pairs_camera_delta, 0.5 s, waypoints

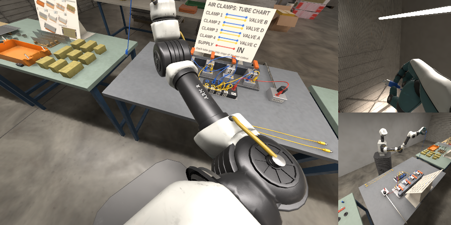R -154 -613 305, -42 -62 66, -58 -38 -72, 2, tips 19 34 106, 18 57 108, 7 45 63, -10 43 56, -22 42 51. Base. Camera 503, 6 -57 -82

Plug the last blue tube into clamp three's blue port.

position x=-1 y=+1 z=-1 rotation rx=+0.0 ry=+0.0 rz=-0.1 grip=-2 thumb thumb_x=+0 thumb_y=+8 thumb_z=-4 index index_x=+1 index_y=-9 index_z=-5 middle middle_x=+0 middle_y=+0 middle_z=+0 ring ring_x=+0 ring_y=+1 ring_z=-1 little little_x=+0 little_y=+0 little_z=+0 | base forward=-28 left=-13 turn_left=-15.0
